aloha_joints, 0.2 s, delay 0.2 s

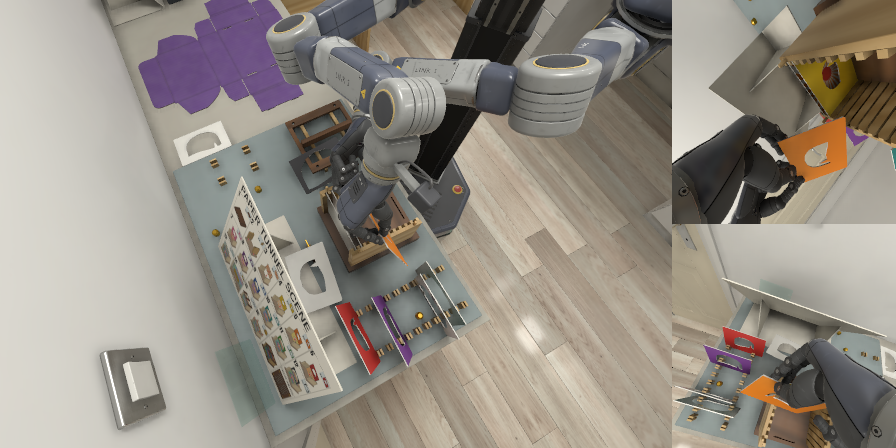R joints 15 92 -66 72 64 -101 101, 583 -33 291, -5 44 -90, 70 -63 -34, 0, tips 16 40 124, 27 49 125, 6 52 125, -10 43 56, -22 42 51. L joints -26 103 -119 79 41 -98 13, 514 -92 263, 70 71 -5, -65 67 37, 22, tips 15 -29 124, 24 -66 126, 7 -65 125, -10 -40 65, -22 -40 57. Torso joints 568. Base. Camera 760 -16 813, -29 -16 -94, -47 88 -1
[-0.454, 1.794, -2.080, 1.377, 0.718, -1.718, 0.231, 0.23, 0.015, -0.029, 0.124, 0.024, -0.066, 0.126, 0.007, -0.065, 0.125, -0.010, -0.040, 0.065, -0.022, -0.040, 0.057, 0.254, 1.608, -1.151, 1.264, 1.122, -1.767, 1.767, 0.00, 0.016, 0.040, 0.124, 0.027, 0.049, 0.125, 0.006, 0.052, 0.125, -0.010, 0.043, 0.056, -0.022, 0.042, 0.051, 0.568, 0.000, 0.000, 0.000]

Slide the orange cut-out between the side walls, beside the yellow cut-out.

[-0.512, 1.784, -2.222, 1.404, 0.560, -1.757, 0.315, 0.23, 0.015, -0.028, 0.124, 0.024, -0.066, 0.126, 0.007, -0.065, 0.125, -0.010, -0.040, 0.065, -0.021, -0.040, 0.060, 0.255, 1.606, -1.152, 1.265, 1.121, -1.766, 1.767, 0.00, 0.018, 0.064, 0.113, 0.020, 0.038, 0.120, 0.005, 0.042, 0.119, -0.011, 0.043, 0.056, -0.021, 0.041, 0.051, 0.569, 0.000, 0.000, 0.000]
